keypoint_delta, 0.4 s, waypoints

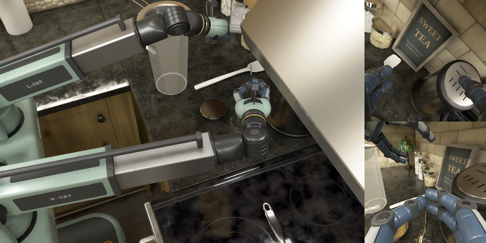R 156 811 793, 9 21 97, 99 -7 -8, 0, tips 0 -6 144, 12 7 146, -12 8 145. L 136 755 954, 75 52 41, 66 -51 -55, 103, tips 0 61 145, 12 -59 147, -12 -60 146. Camera 1045, -4 77 64, 100 5 0

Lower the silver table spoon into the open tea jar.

R502574504500495501500495501t500511495i500489495m500489495 L500500500503497498497502503t500500500i500499500m500500500
